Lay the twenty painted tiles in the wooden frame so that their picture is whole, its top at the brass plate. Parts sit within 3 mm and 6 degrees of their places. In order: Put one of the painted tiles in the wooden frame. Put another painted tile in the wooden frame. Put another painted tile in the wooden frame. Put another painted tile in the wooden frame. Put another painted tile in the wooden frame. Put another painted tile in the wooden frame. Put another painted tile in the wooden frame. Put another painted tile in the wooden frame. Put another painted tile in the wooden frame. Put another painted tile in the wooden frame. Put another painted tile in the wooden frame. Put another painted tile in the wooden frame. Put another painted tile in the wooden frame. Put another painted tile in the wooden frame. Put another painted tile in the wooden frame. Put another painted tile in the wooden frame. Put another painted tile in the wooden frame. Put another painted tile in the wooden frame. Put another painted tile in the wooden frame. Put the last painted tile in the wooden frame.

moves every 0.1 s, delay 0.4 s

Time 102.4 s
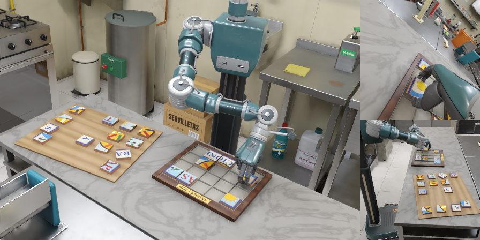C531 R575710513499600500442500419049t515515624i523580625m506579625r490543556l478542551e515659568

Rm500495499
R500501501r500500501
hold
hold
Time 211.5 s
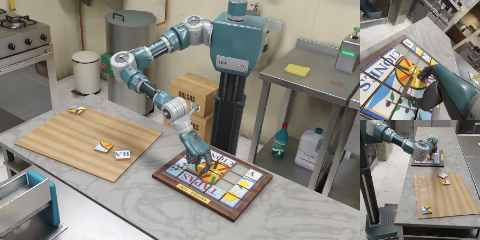C531 R531710527500600500580500440049t516515624i524579625m507579625r490543556l478542551e459651602

R502505501500498500500
R502506501
R501504501
R501502501
hold
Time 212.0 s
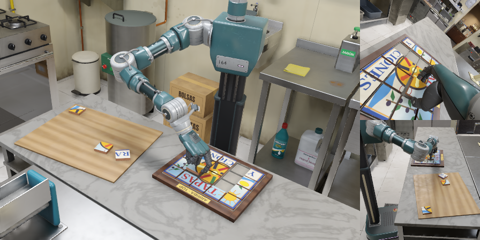C531 R531711528500600500581500441049t516515624i524579625m507579625r490543556l478542551e459651602

hold
R502500501t500511499i499494500m500495499
Rt500504500i500498500m500498500
Rt500499500i500501500m500501500
Rt500499500i500502500
Rt500499500i500503500m500503500
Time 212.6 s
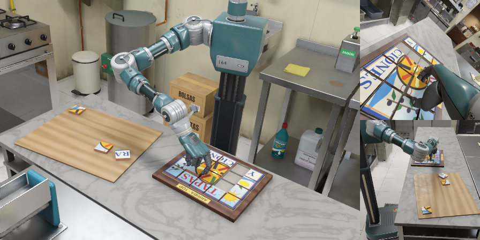C531 R531712528500600500581500441049t515515624i524579625m507579625r490543556l478542551e459652602

Rt500499500i500503500m500503500
Rt500496500i500506500m500507500r500499501l500499501
Ri500506500m500507500r500499502
Ri500505500m500507500r500499505l500499504
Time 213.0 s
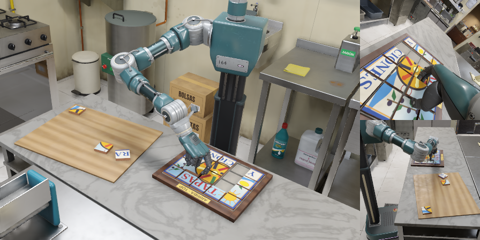C531 R531712528500600500581500441052t515512624i524580625m507579625r490543556l478542551e459652602

Ri500501500m500505500r500499504l500499504
R501499500i500499500r500499507l501499506
R501493500m499502501
R500487502499501501500m499500501r500499504l501499504
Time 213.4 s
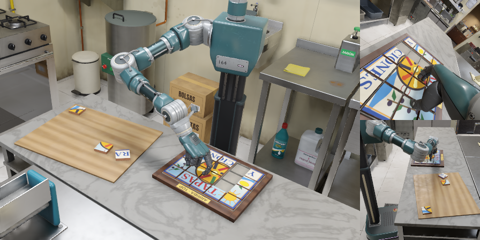C531 R531712528500600500581500441059t515510624i524584625m507583625r490542556l478541551e459652602

R494485507499506500500m500497500r500500502l500500502
R486486512500512500500l500500501
R475487519500518500500
R466489526500523500500m500499500
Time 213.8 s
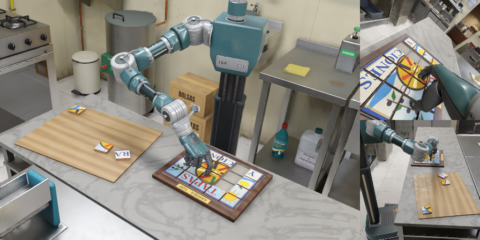C531 R531711528500600500581500441064t515508624i524586625m506589625r490541564l479540558e459652602

R458492532500527500500
R453494536500530500500e478487557
R451494537500532500500e482485559
R451496537500532500500e488485558
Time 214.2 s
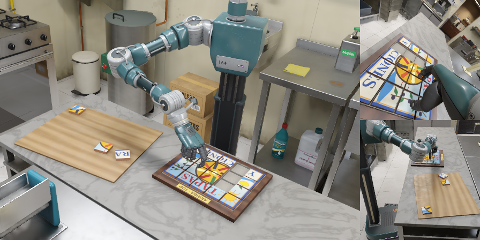C531 R525705532500600500570500429063t515508624i524586625m506586625r490540566l479539559e454649610

R451497537500532500500e493482556
R450498537500532500500
R450498537501532500500
R451499537501532500500
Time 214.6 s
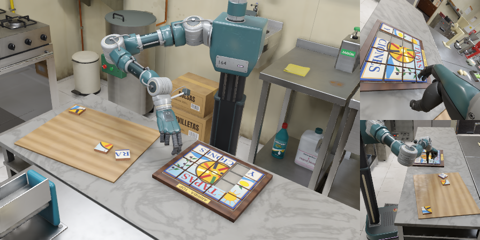C531 R504702547500600499534499406063t515508624i524586625m506586625r490541566l479539559e445644634

R451499537500532500500
R451500538500532500500
R450500538500532500500
R451500538500532500500
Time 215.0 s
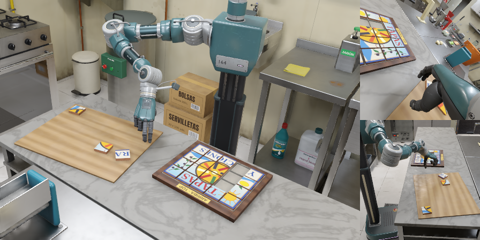C531 R485701562500600499493499400063t515508624i524586625m506586625r490541566l479539559e443636657

R451501538500532500500
R451502538501532500500e509485522
R451502538501532500500e509490519
R451502538500532500500
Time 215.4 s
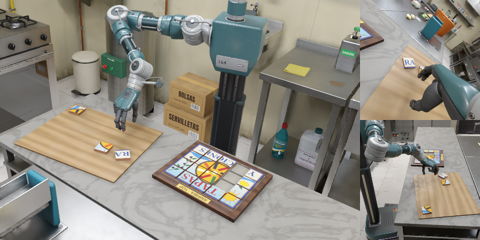C531 R461701580500600499443499418063t515508624i524586625m506586625r490541566l479539559e446625673

R451504539500532500500
R451504538501532501500
R451506538501532501500
R452507537500531500500
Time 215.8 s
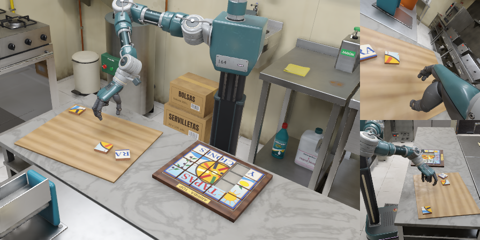C531 R439702597500600499411500454063t515508624i524586625m506586625r490541566l479539559e450618683

R460508532500527500500
R469508525501522501500
R480509516501515501500
R488508510500510500500
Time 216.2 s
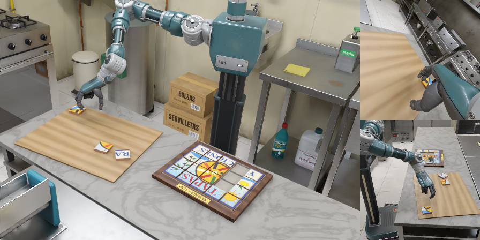C531 R418704613500600500400500500063t515508624i524586625m506586625r490541566l479539559e452616686

R496505504500505500500
hold
hold
hold
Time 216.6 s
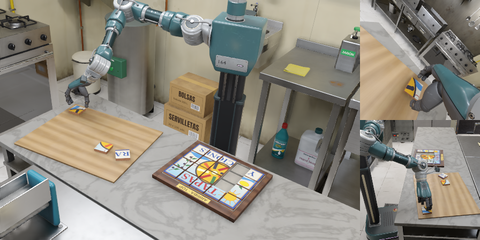C531 R404707624500600500405500532063t515508624i524586625m506586625r490541566l479539559e451617684

hold
R501506499
R501511499500499500500
R501511499
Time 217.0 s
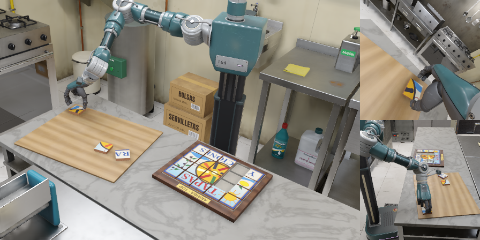C531 R402709626500600500407500538063t515508624i524586625m506586625r490541566l479539559e451618683

R501508500
R502504500
hold
hold
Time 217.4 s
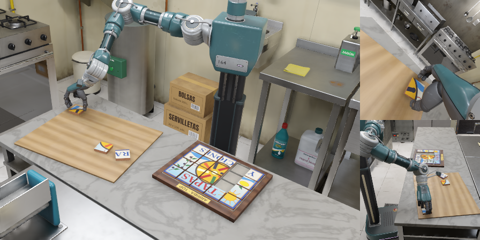C531 R402712626500600500407500537063t515508624i524586625m506586625r490541566l479539559e450619682

R501499500
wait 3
R501499500
hold
hold
Rt500506500i500494500m500494500
R501500500t500511500i500489500m500489500
Rt500504500i500498500m500498500
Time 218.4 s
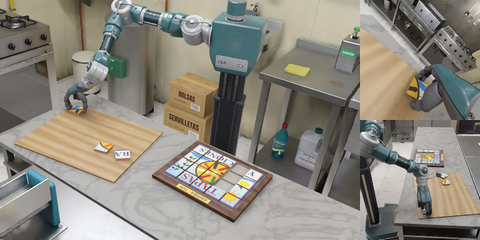C531 R402714625500600500407500537063t515508624i524586625m506586625r490541566l479539559e450619681

Rt500507499i499498499m500498499r500500498l500500498
Rt501513499i499496500m500496499r500500497
Rt501513499i499494500m500494499l501500497
Rt501514498i500491499m500491498r500500497
Rr500500497l501501498
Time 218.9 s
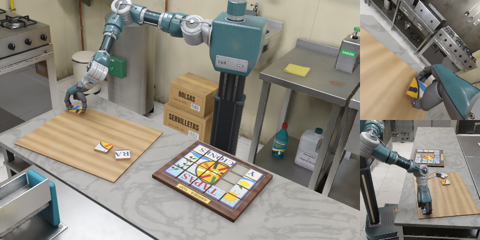C531 R402714625500600500407500537052t515513624i524580625m506580625r490541566l479539559e449619681

R501498500r500500497l501501498
R502492500t500515498r500500497l500500498
R503486500m499493499l500500498
R507485497500495501500r500501497l500500498
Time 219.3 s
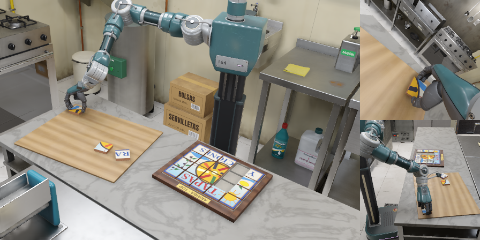C531 R402714625500600500407500537049t515515624i524579625m506579625r490540562l479539556e449619681

R513486493500488501500
R521488488500482500500t502515498l500501498e506495511
R528489484500478500500r499501499
R535491479500474500500
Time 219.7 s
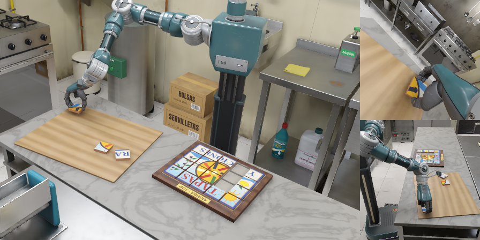C531 R402711625500600500407500536049t515515624i524579625m506579625r491540559l479540553e450618682

R539493477500470500500
R541494475500469500500m500493499r500501499l500501499
R541495476500469500500
R541495475500469500500
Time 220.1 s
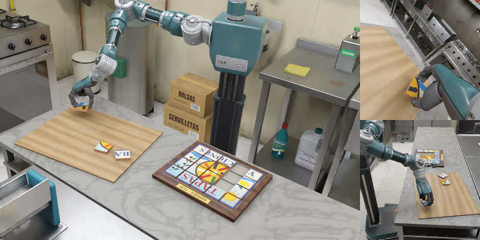C531 R411706619499600500400499508049t515515624i524579625m506579625r490542557l479541551e453616686

R541496475500469500500
R541497475500469500500
R541497475500469499500
R541497475500469499500
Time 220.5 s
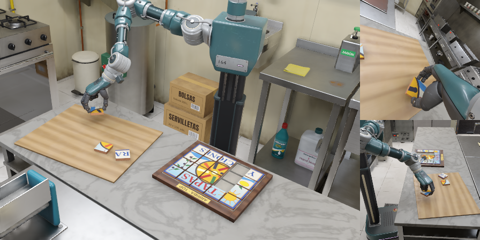C531 R428704608499600500407499463049t515515624i524579625m506579625r490543556l478542551e454613689

R541498475500469500500
R541498475500469500500
R541498475500469500500
R541498475500469500500
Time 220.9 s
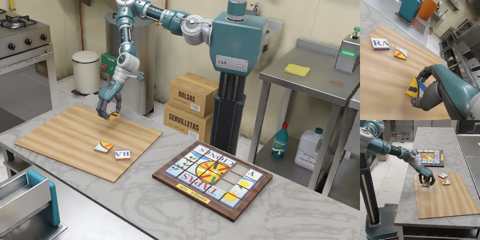C531 R445702597499600500434500425049t515515624i524579625m506579625r490543556l478542551e453613687

R541499475500469499500
R541499476500469499500t500516498
R541499475499469500500
R541500475500469500500
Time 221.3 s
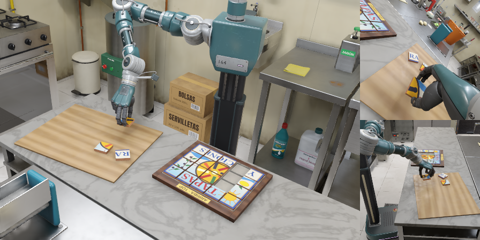C531 R463702586499600501474500403049t515515624i524579625m506579625r490543556l478542551e450616682

R541500476500468500500
R541499476500468500500
R541499475499469500500e497527458
R541500475499469501500
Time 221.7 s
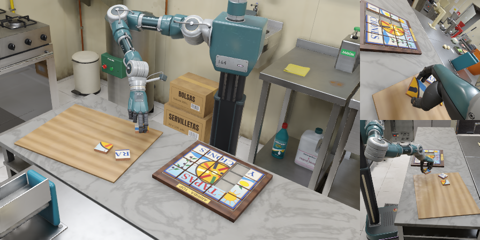C531 R480702575500600500520500402049t515515624i524579625m506579625r490543556l478542551e446626672

R541500476500468501500
R542501476500468500500
R541500476500469500500
R541501476500469500500
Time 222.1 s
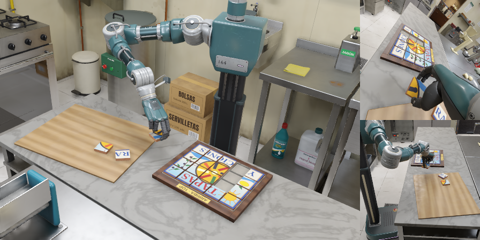C531 R497702564500600500562500422049t515515625i524579625m506579625r490543556l478542551e443640655

R541501476500469500500
R541501476500469500500
R541502476499469500500
R541502476499469500500
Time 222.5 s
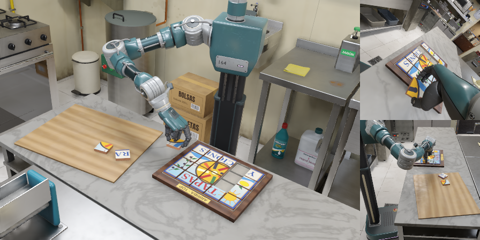C531 R512703554500600500588501453049t515515625i524579625m506579625r490543556l478542551e447651631

R541502476500469501500e542500445
R541503476500469501500
R541504476500469500500
R540505476500469500500
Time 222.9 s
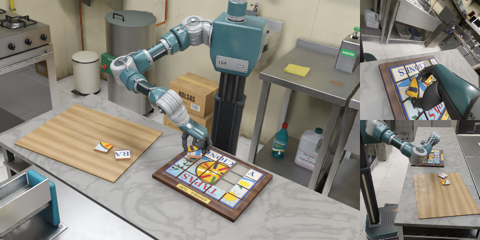C531 R531704542500600500600500504049t515515625i524579625m506579625r490543556l478542551e459657606

R539505476499470500500
R534506480499474501500
R527506485499479501500
R518507491500485500500e539491485
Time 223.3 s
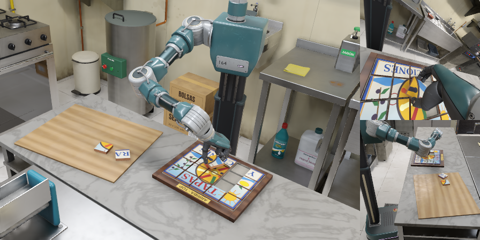C531 R548705531500600501587500548049t515515625i524579625m506579625r490543556l478542551e479657583

R511507494500490500500e527491491
Re513494495
hold
R500499501499500500500
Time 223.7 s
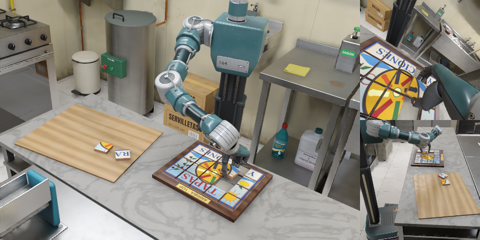C531 R561708522500600500565500576049t515515625i524579625m506579625r490543556l478542551e504654569

hold
R501500501t502514498i499494500
R501504503t502512498m500494499
R501508505t501511499i499495500m500495499e500501500
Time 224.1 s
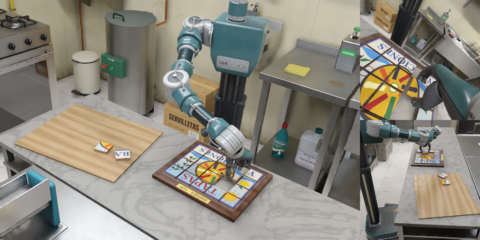C531 R563710521499600500560500580049t515515625i524579625m506579625r490543556l478542551e511652567

R501509504t500510499e501499499
R501506502e502498499
R501503501t500509499i500496500m500496499e503499499
hold
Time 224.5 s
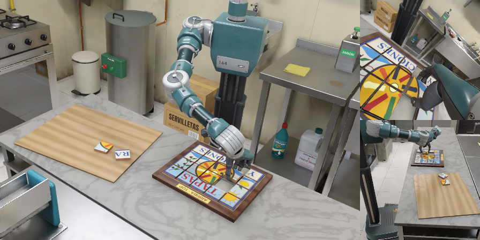C531 R563711521499600500560501580049t516515624i524579625m506579625r490543556l478542551e510652567

Rl500500501
R501500501
Rt500507499i500497499m500497499
Rt500502500i500499500m500499500
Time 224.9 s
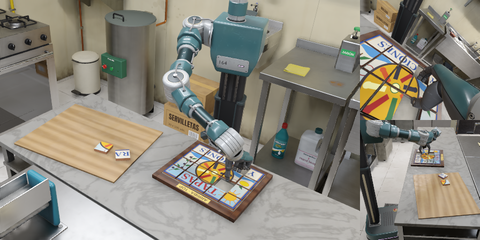C531 R563714522499600500560500580050t516514625i524579626m506579625r490543556l478542551e510651567

R502500501500500499500t500499500i500501500m500501500l500500499
Rt500499500i500502500m500501500
Rt500499500i500502500m500502500
Rt500498500i500503500m500503500
Rt500495500i500505500m500505500r500499502l501500501
Ri500504500l501498503
Ri500502500r500498506l501498506
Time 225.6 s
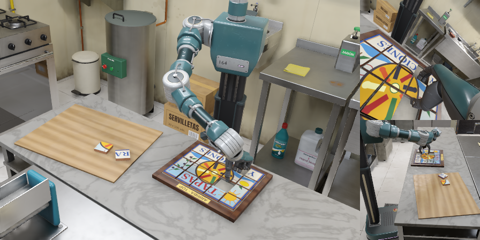C531 R563714522501600500560500580053t516513625i524580626m507580625r490543556l478542551e510652567

Rt499499500r500499504l500499503
Rl501498503
R500500502r500500502l501498503
Rt500501500l501499503
